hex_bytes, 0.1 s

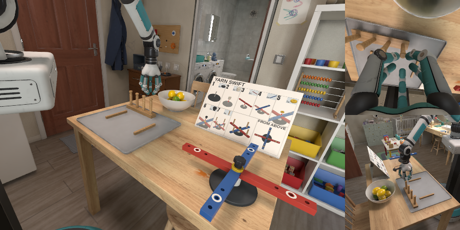R -102 263 905, 0 100 0, 16 0 -99, 33, tips 0 -25 147, 23 -8 146, 14 20 146, -14 19 146, -24 -8 146. Base. Camera 1175, 3 40 92, 100 -8 0

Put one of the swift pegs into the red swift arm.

8097FC841800800800CAB800800800800800800800800800800800800800800800800800800
